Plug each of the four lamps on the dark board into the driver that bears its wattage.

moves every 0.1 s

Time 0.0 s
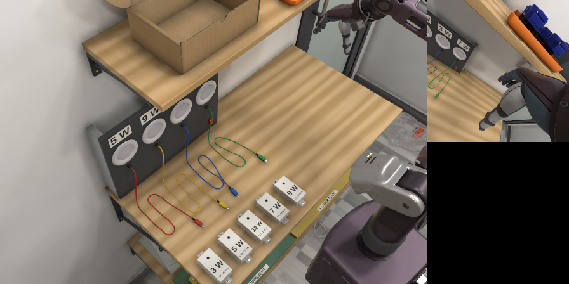C554 R568671459500600500438500578081t513490603i518589604m503590605r489590602l476588586e634650404

R499500499
Rm500499500
Ri498500500m500484499r500491501l500498501
Ri496500500m500463488r500464495l502480506
Ri496500500m501452468r502446473l505455497
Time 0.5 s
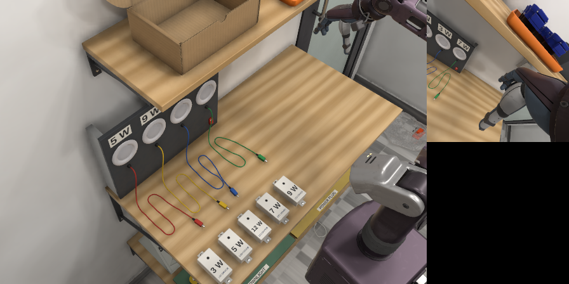C554 R568671459500600500438500578074t513490603i515589604m503563600r489567602l477576590e634650404

Ri497500500m502463463r502456456l506448473
Rm502483472l504466460
hold
Rm500499495l500500487
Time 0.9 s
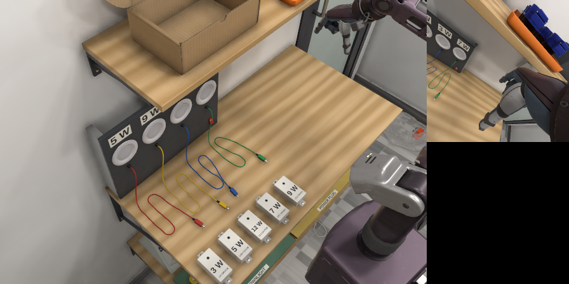C554 R568671459500600500438500578060t513489603i513589604m505536566r491534560l482532555e634650404

Rm500500496r500500498l501500498
R499502499r500500498l500500498
R499509499e501510500
R499517499r500500498e501519500
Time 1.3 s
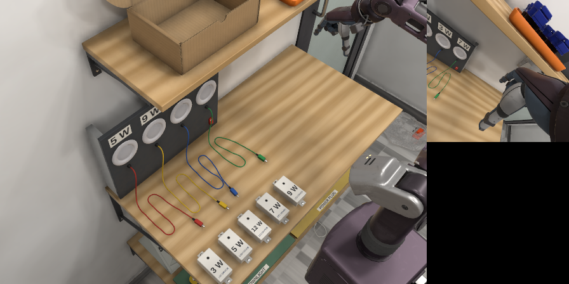C554 R568674459500600500438500578061t513489603i513589604m505536563r491533558l482533551e634651404

R499524499r500500498e501525500
R499527499e502526501
R499526499e502525501
R500522499e501523500
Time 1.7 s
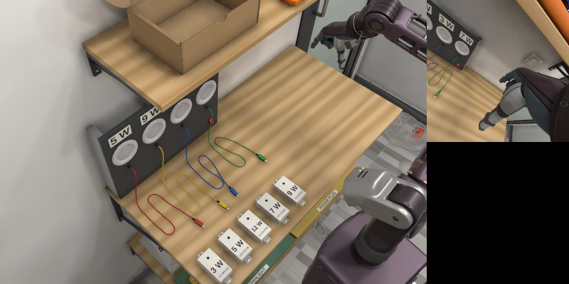C554 R568685459500600500438500578061t513489603i513589604m505536563r491533556l482533550e635661405

R500516499e498520499
Re498512499
hold
hold
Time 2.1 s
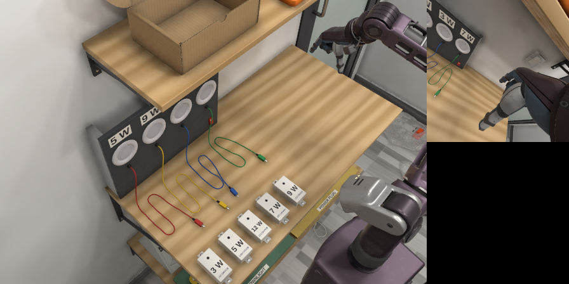C554 R568687459500600500438500578061t513489603i513589604m505536563r491533556l482533550e634666404

hold
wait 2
R501500500
R506501501500501501500
R514502503499503502500
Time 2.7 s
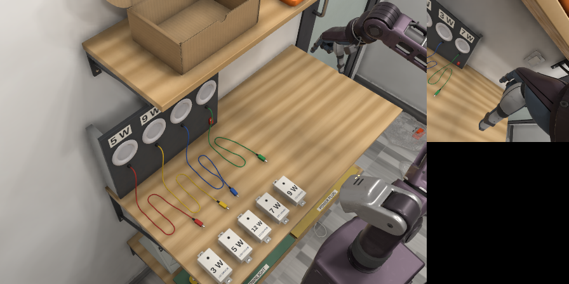C554 R569688459499600500438500579061t513489603i513589604m505536563r491533556l482533550e635667404

R522504505499504503500e515507495
R528506506498505504500e519509492
R534509506498505505500e523513491
R537513506497505506500e525519492
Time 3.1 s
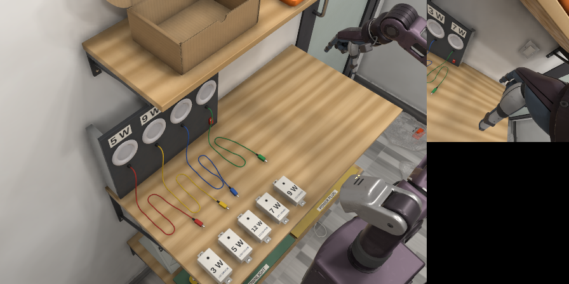C554 R580690462493600497444498583061t513489603i513589604m505536563r491533556l482533550e642671402

R539519507496505508500e527524493
R538525506494505509500e528529494
R534531505493503510500e526532496
R527538504492501511500e523537498
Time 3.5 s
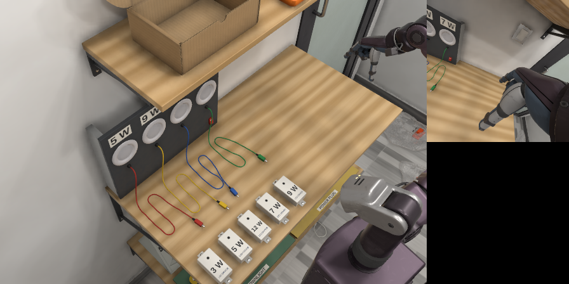C554 R595700465480597490449498586061t513489603i513589604m505536563r491533556l482533550e654682399

R518543503492499511500e519541502
R506546501492497511500
R493547499491494511500e508543510
R480546497492490511500e501543516
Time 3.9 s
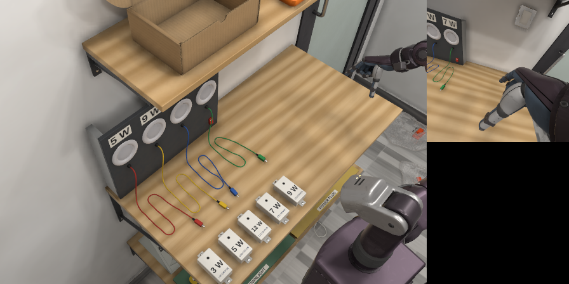C554 R599718465465591478446499584061t513489603i513589604m505536563r491533556l482533550e660699401

R468543495492488510500e495541520
R458537493494486509500e489534523
R450532489495484507500
R445526486497482506500
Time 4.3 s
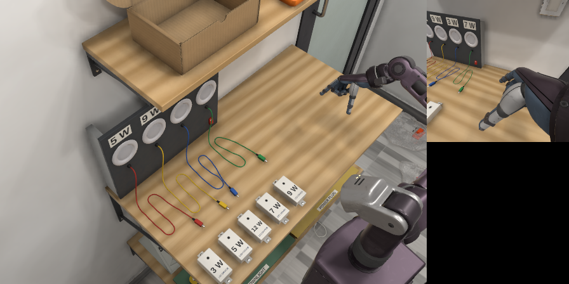C554 R583734462459583462430498571061t513489603i513589604m505536563r491533556l482533550e655714410

R445519483498482504500
R446513481500482502500e472517527
R449508480501482500500
R454503479503483499500e473496522
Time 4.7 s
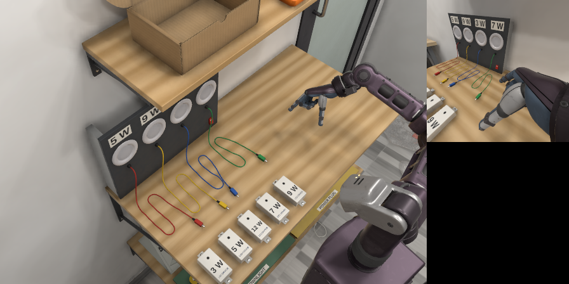C554 R561740454468581451414497551061t513489603i513589604m505536563r491533556l482533550e643722421

R460503480504485498500
R467500482505487498500
R472501483504488497500
R478500486504490497500
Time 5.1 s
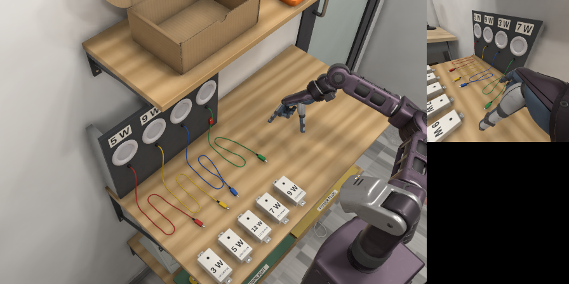C554 R547741446481585451405497532061t513489603i513589604m505536563r491533556l482533550e633721428

R484499488504492497500
R489498491504494497500
R492499493503496498500
R495500496502498499500
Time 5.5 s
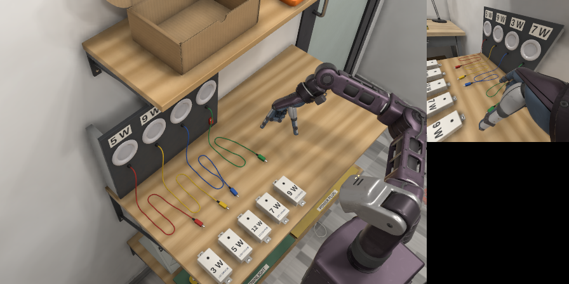C554 R542741443489588454403500523061t513489603i513589604m505536563r491533556l482533550e627721430

R498499498
Re504477499
Re504477499
Re504477499
Re504477499
Re504477499
Re504477499
R499500498
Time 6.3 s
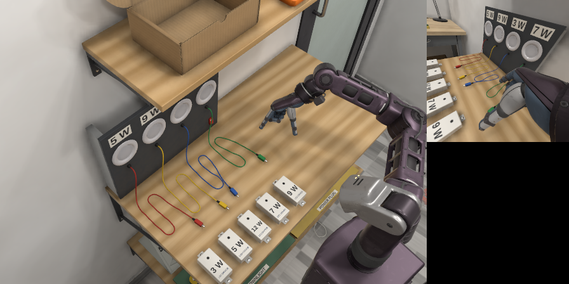C554 R542741443489588454403500523061t513489603i513589604m505536563r491533556l482533550e627721430

Re504477499
Re504477499
R500499498
Re504477498
Re504477498
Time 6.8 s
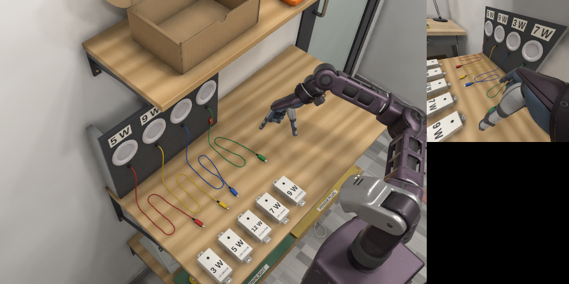C554 R542741442489588454403500523061t513489603i513589604m505536563r491533556l482533550e627721430

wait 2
B500499502
B499496508
B497491518
B495485530
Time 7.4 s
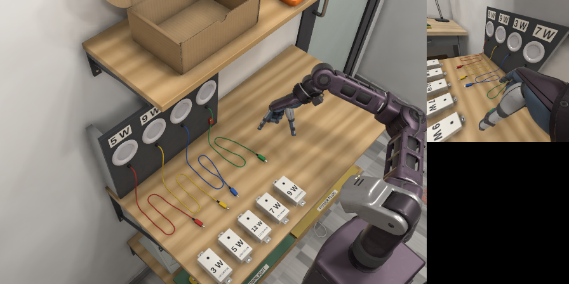C554 R541740442490588454402500521061t513489603i513589604m505536563r491533556l482533550e626721432

B493480539
B492476548
B491472556
B491468564
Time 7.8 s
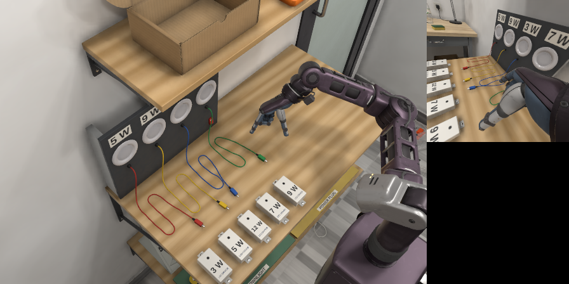C554 R535740440495588453400500509061t513489603i513589604m505536563r491533556l482533550e620721442

B490465569
B490462575
B489461578
B489461579
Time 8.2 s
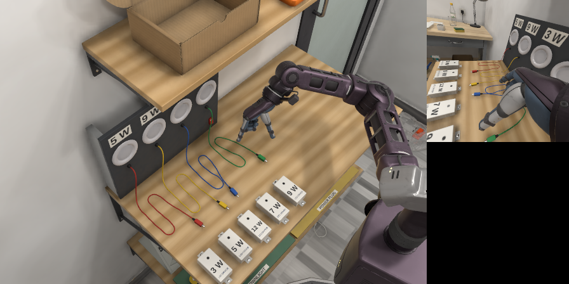C554 R524740434507588453401500484061t513489603i513589604m505536563r491533556l482533550e607721455

B489460580
B489460580
B489461578
B489463574
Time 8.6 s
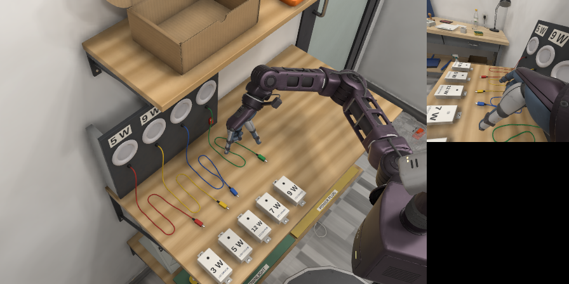C554 R514741426518588456408500462061t513489603i513589604m505536563r491533556l482533550e590721466

B490465570
B490468564
B491471557
B493476548
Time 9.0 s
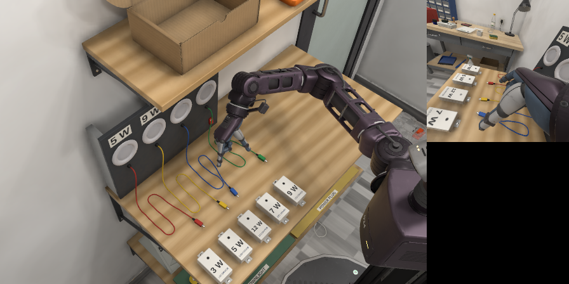C554 R508741418526588461417500444061t513489603i513589604m505536563r491533556l482533550e574721472

B494481538
B495486529
B497490520
B499496509
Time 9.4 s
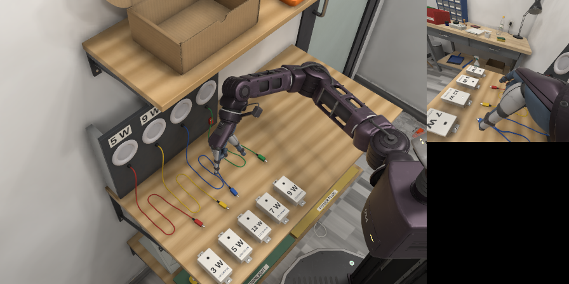C554 R506741413529588463422500437061t513489603i513589604m505536563r491533556l482533550e567721474

hold
hold
hold
hold
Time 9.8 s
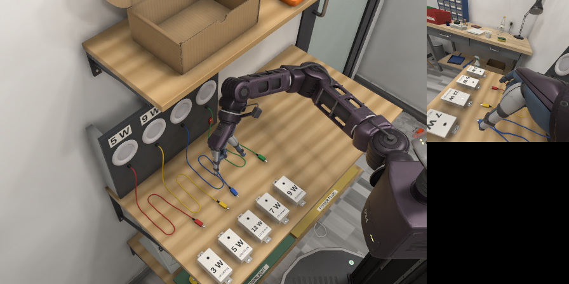C554 R505740413530588464423500436061t513489603i513589604m505536563r491533556l482533550e566721473

R501509503t500503501i500497501
R501521505t500512501i500489501
R502535507
R502544508t500513500i500487500
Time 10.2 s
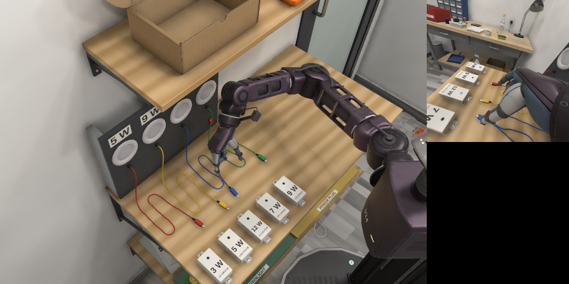C554 R506748415530588463423500437046t513499605i513579605m505536563r491533556l482533550e568724474

R502548506t500511500i500488500
R501549503t500513500i500487500
R500540501t500508500i500493500
R501530499t501523496i501479496m500500498r500500498l501500498
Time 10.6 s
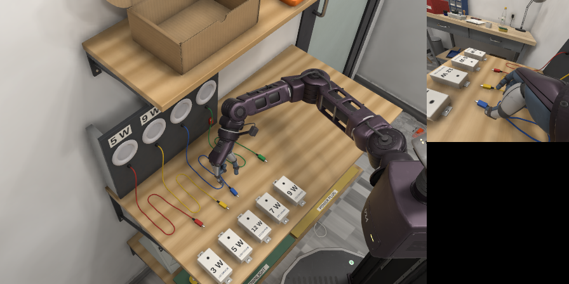C554 R506768417530588463423500436026t513512605i513566605m505536563r491533556l482533550e571730475

R501515499t500502500i500498500m499500500r500501500l501500500
R501505499t500501500i500498500m500500501
Rt499493501i499508501m500500501l500500501
hold
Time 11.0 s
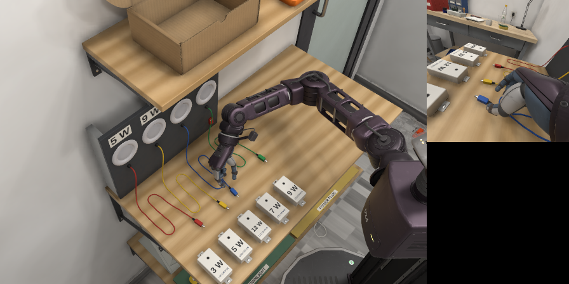C554 R506772417530588463423500436018t513518604i513560605m505536563r491534556l482533550e571731475

Rt500498500
R501500498500500499500t500505500i500496500r500500499
R501503498499500498500t502521495i502481496m500500498r500500498l500500498
R501505497497501498500t501508499i501494500m500500499r500500499l500500499
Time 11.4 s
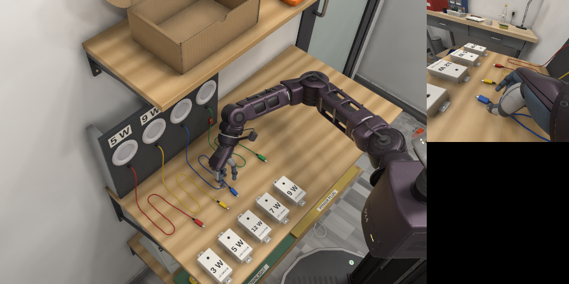C554 R506772417530588463423500437018t513518604i513561605m505536562r491534556l482533550e571732474

R502505497497501498500t502522493i503480494m500500498r500500498l500501498
R502504497497501498500t499490502i499509502m500500501r500500501l500500501
R502505497497500497500
R502505496497500497500
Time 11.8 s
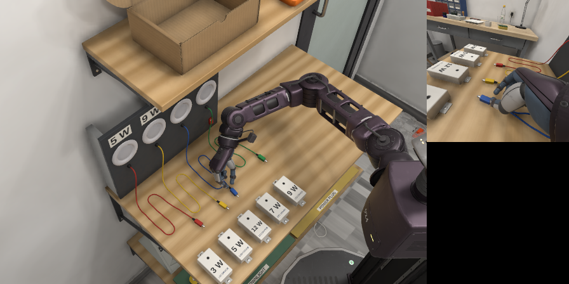C554 R507774416533585459422500437007t513526603i514555604m505536562r492534555l482533550e570733474

R502505496497500498500
R502505497497501498500
R503505497497501497500
R503505497497501497500e500500500
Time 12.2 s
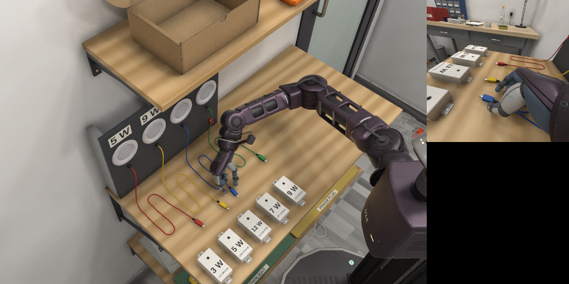C554 R507776415536582455422500438016t513519604i513560605m505536562r492534556l482533550e570735474

R502505497497500498500
R501505497497500498500
R502505497497501497500
R502505497497501497500
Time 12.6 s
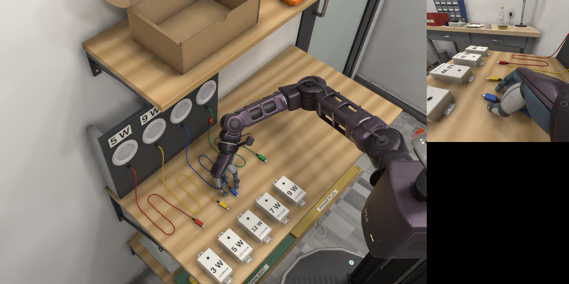C554 R508779414539578451421500438017t513519604i513560605m505536562r492534556l482533550e570735473

R502504497
R501499499500500500500
R501499498t499500501
hold
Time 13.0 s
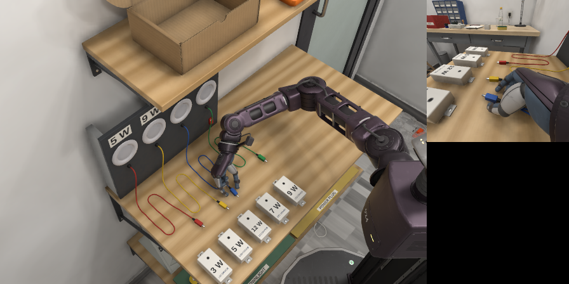C554 R508779413539577450421500439017t513519604i513560605m505536562r492534556l482533550e570736473

hold
hold
hold
R502501499499500500500t500505499i500498500
R503501499499499500500t500506499i500496500
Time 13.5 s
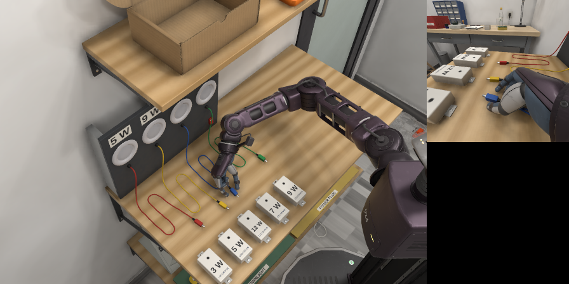C554 R509779413540577449421500439015t513521605i513559605m505536562r492534556l482533550e570736473

R503501500
Rt499504500i499496500
Rt499503500i500496500
Rt499503500i500496500
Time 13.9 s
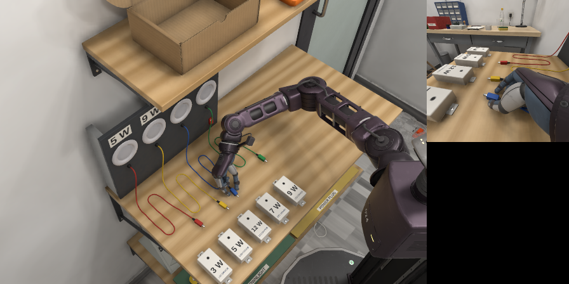C554 R509779413540576449421500438009t513525604i513556605m505536562r492534556l482533550e570736473

Rt499504500i500495500
Rt499504500i500495500
Rt499504500i500495500
Rt499505500i500494500
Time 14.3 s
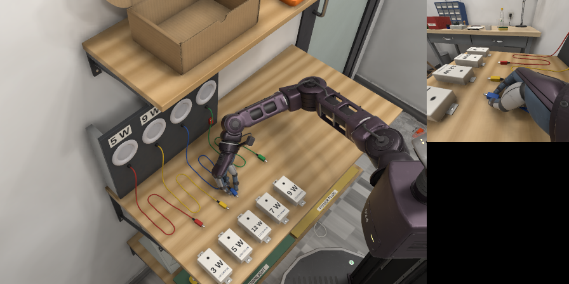C554 R509779413540576449421500438003t514528605i513551606m505536562r492534556l482533550e570736473

Rt499503500
Rt500506498i501494498
Rt500511495i502489495m500500498r500500497l501500498
Rt501515494i503485494m500500497
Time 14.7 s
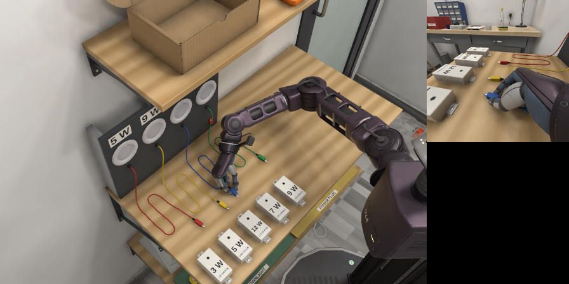C554 R509779413540576449421500438001t514529604i513549605m505536561r492534554l482533549e570736473

hold
Rt500513496i502488496m500500497r500500498l501500498
Rt500511497i501489496m500500497r500500498
R500495498500499501500t501516494i502484493r500500498l501500498
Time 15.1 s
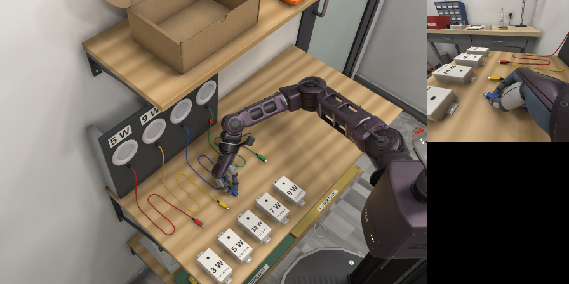C554 R509779413540576449421500438001t514530604i514549605m505537557r492534552l483533547e570736473

R500486498500497504500t501520492i503480491m500500497r500500498l500500498
R500474495501494509500t501517493i503483493r500500498
R499465491502490515500t500511496i501489496m500500498r500500498l500500498
R497462483502485521500t501509497i500491497m500500498r500500498l500501498
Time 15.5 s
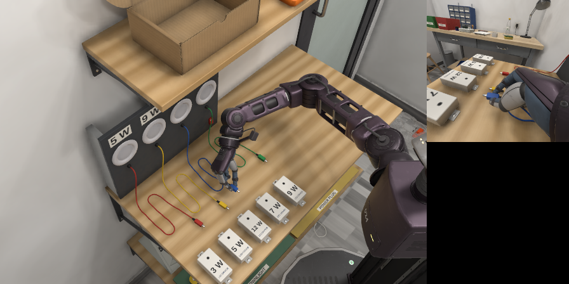C554 R508768411533583454429489430001t512530604i514549605m505537555r492534549l482533545e570733474

R494465475503481526500r500501498
R493472469503479528500t502509497i501491497m500501498
R492480466504479529500l500501499
R492488463503479530500t502511497i502489496r500501499e480501487
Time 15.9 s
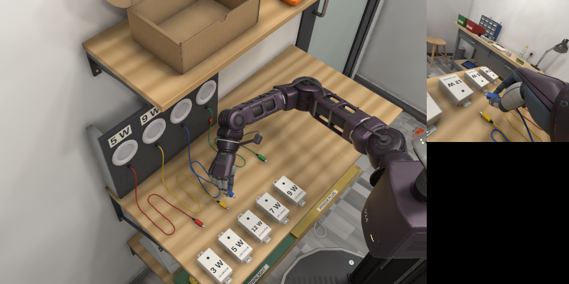C554 R505758399509593465461471413001t513529604i513549606m505538553r492535548l482534543e564733471

R491493461503478531500t502514496i502487495e480505485
R490497460503478531500t502516495i503485494l500501500e479508482
R490499460503479530500t502518493i503483493r499501499
R491500460504479530500t502519492i504481492
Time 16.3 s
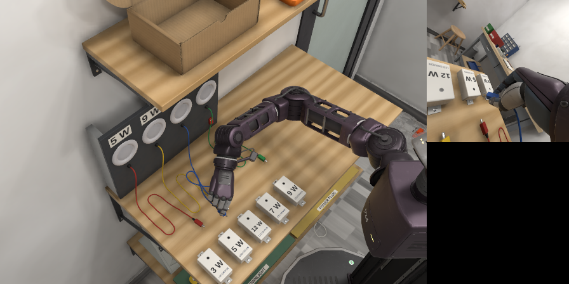C554 R500757383479592466504466406001t514530604i513549605m505538553r491536547l482535543e556735463

R491501461504479530500t502520492i504480491
R490501462503479530500i504480491
R490502462503479530500
R491506465503480529500
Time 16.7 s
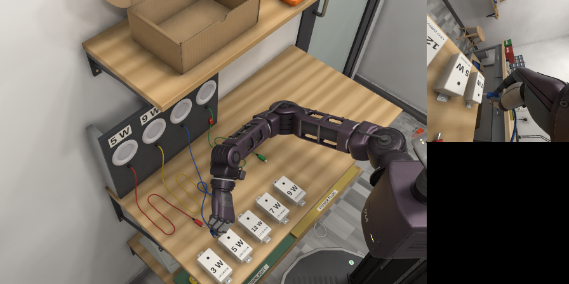C554 R495758368453579460543481412000t514530604i513549605m505538553r491536547l482535543e548740453

R492511469503481526500t501517494i503483493
R494515476503485521500t501515494i503485494
R496517484502489516500t500508497i502491497e496509489
R499515491501493510500
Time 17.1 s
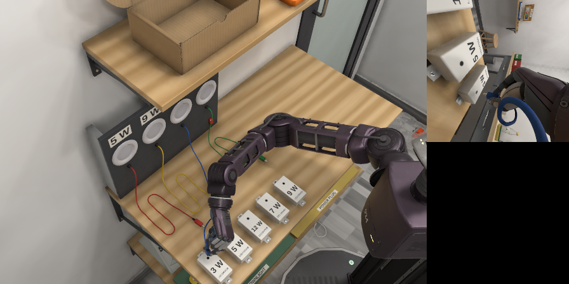C554 R492764359442565451563498422001t514529604i514549606m505538553r491536547l482535543e544745445

hold
R501502498
hold
hold
R501501500
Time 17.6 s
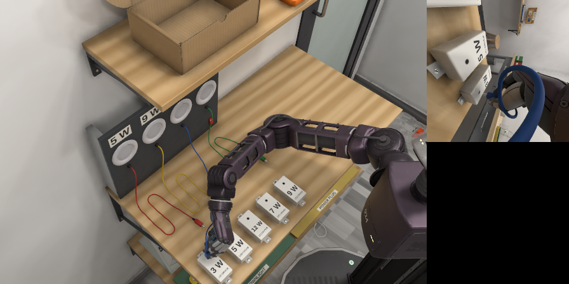C554 R492765358442564451564499423002t514529604i514549606m505538553r491536547l482535543e544746444

R501502500500500499500
R501503500500500498500
R501503500499500497500
R501505500
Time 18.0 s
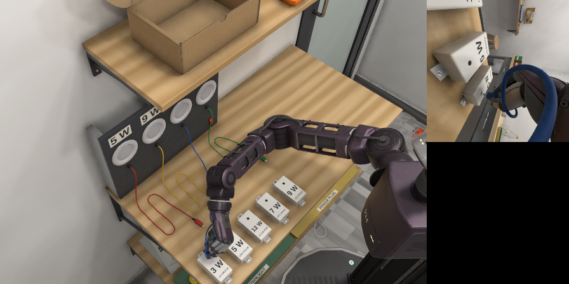C554 R492766358443565450564497423002t514529604i514549606m505538553r491536547l482535543e544746444

R501506500499500498500
hold
hold
Rt502512497i501489496
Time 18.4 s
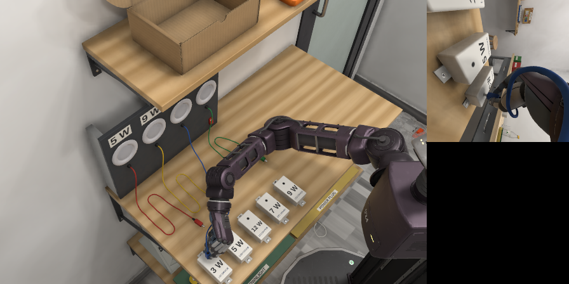C554 R492768359444566449564495423001t513529604i514549606m505538553r491536547l482535543e545747444

Rt502509497i501491497
Rt502512496i501489496
R500501499499500499500t503518493i503483493
R500503499496500497500t503523490i504478489
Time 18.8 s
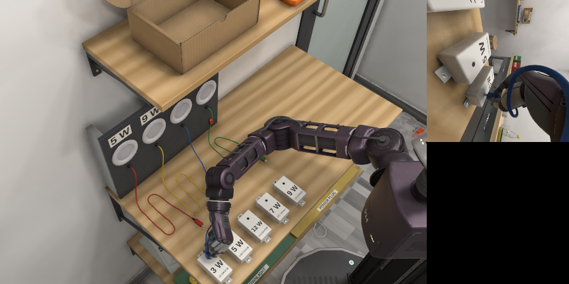C554 R492768359444566449564495423001t514530604i513549605m505538553r491536547l482535543e545748444

R499505500494500496500t503520492i504480491
R499506500494500495500t503522490i503478489
R499507500494500495500t505525488i505476487
R499508500494500494500t506528486i506473485
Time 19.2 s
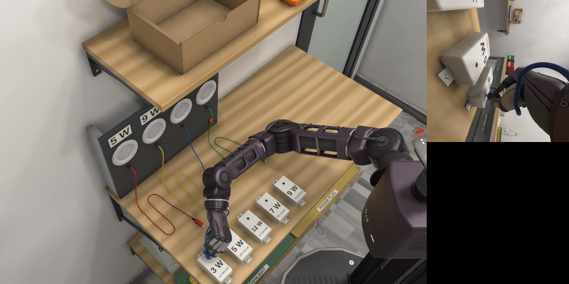C554 R492769359449564443563483424000t512531604i513549605m505538553r491536547l482535543e546751443

R498509500495500495500t506527487
R498510500496500496500t507526487
R498511499
R498512499
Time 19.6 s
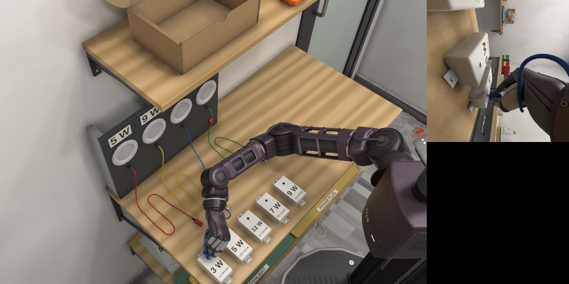C554 R491770359452563439562476426000t510532603i513550605m505538553r491536547l482535543e547753442

R498512499t506526487
R498511499
hold
hold
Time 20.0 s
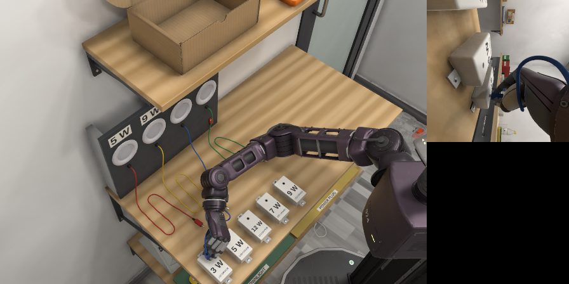C554 R491771359452563439563476426000t507534602i513551606m505538553r491536547l482535543e547754442

hold
Ri506469484
R498509500499500497500t510525487i507468483
R498510500496500496500i507468482
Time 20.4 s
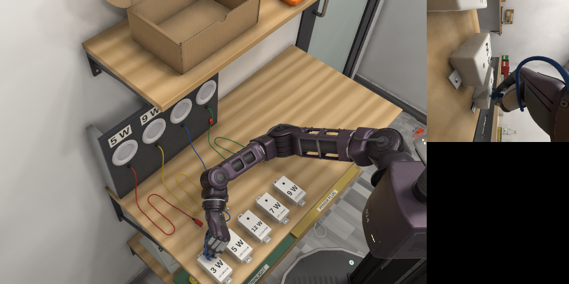C554 R491771359453563438562473426000t506535602i513552606m505538553r491536547l482535543e547754442

R497511500496500496500t510525487i507467482
R497510500497501496500
hold
R497509500
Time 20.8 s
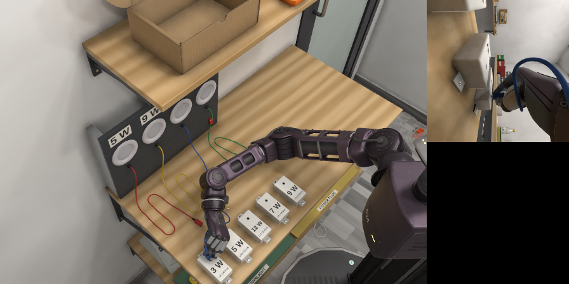C554 R491772359455561435561467428000t504537601i513552606m505538553r491536547l482535543e548757441

hold
hold
hold
R498505500t512520491i506469484m500500501r500500501
R499502500t510507498i503481492m500499504r500499503l500500502
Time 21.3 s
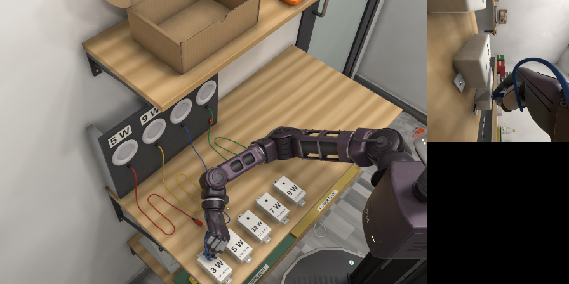C554 R492772359455562435561467427000t503537601i513552606m505538553r491536547l482535543e548757441

R500500500501500500500t509493503i500496498m500499508r501498507l501497504
R500498499t509488503i500502499m500500506r500499504l501498506
R500496499500499499500t509488503i500503500m500500503
R500493498499498497500t506490502i500503500m500500502r500500502l500500503
